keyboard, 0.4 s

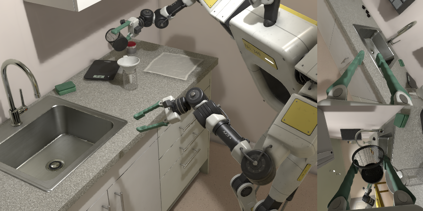R -257 926 2056, -62 13 -77, -4 98 19, 78. L -115 994 1406, -91 42 3, -20 -49 85, 39. Camera 1171, -2 55 84, 100 4 0

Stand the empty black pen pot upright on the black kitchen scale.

R> a33 f24 w41 i14 e2 j8 x6
